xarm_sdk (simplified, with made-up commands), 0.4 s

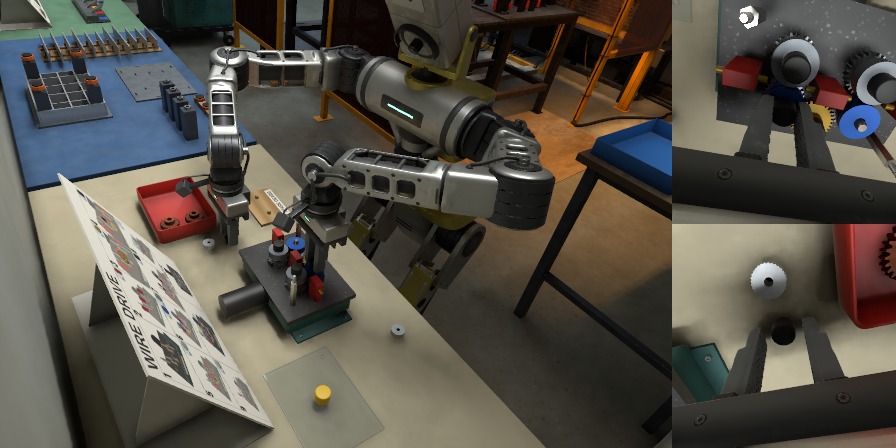R 470 -118 841, 1 0 -100, -15 -99 0, 34. L 425 117 921, 1 0 -100, -15 -99 0, 20. Base. Camera 857 584 1517, -56 -55 -62, -75 65 10
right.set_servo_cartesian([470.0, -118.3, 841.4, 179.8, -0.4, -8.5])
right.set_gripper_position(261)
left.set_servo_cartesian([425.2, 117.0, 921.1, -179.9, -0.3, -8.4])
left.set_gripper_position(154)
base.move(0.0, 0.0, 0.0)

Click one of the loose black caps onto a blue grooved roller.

right.set_servo_cartesian([469.8, -118.5, 834.9, 179.9, -0.5, -8.5])
left.set_servo_cartesian([424.3, 117.1, 915.1, -180.0, -0.1, -8.3])
left.set_gripper_position(0)
